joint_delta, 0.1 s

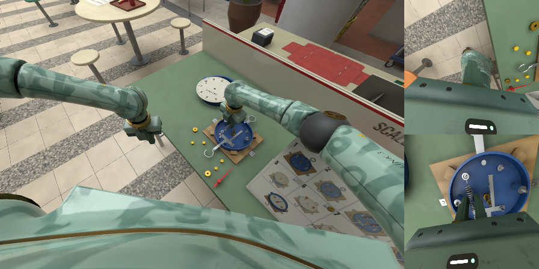R joints 69 2 -89 47 92 -87 114, 545 -55 55, 5 -5 -100, -64 -76 1, 14. L joints 97 53 -125 120 94 -72 106, 360 251 131, 0 0 -100, 26 -97 0, 0. Torso joints 410. Base. Head 9 58. Camera 111 12 633, 52 9 -85, 16 -99 0

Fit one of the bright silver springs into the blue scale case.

R492491495481493515489486 L498499500499498501500500 T501 B500500500 E500500
